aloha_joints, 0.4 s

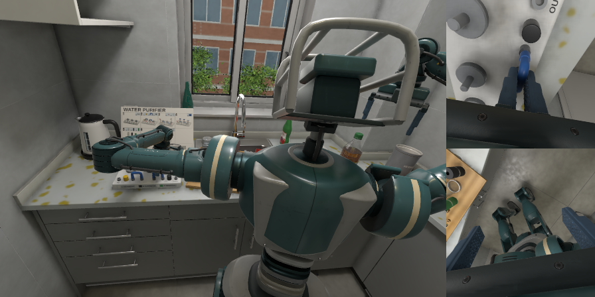R joints 162 53 -113 107 -39 113 -96, 281 -249 459, 0 0 -100, -47 -88 -1, 110. L joints 91 102 -103 108 75 -84 -62, 285 564 77, -7 20 -98, -94 -35 0, 11. Torso joints 390. Base. Camera -428 116 686, 85 17 -50, 24 -97 7
[1.587, 1.783, -1.793, 1.889, 1.313, -1.469, -1.075, 0.10, 2.832, 0.925, -1.967, 1.860, -0.678, 1.973, -1.676, 1.00, 0.390, 0.000, 0.000, 0.000]

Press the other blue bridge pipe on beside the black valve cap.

[1.576, 1.775, -1.807, 1.881, 1.309, -1.446, -1.069, 0.00, 2.831, 0.923, -1.967, 1.859, -0.677, 1.972, -1.676, 1.00, 0.390, 0.000, 0.000, 0.000]
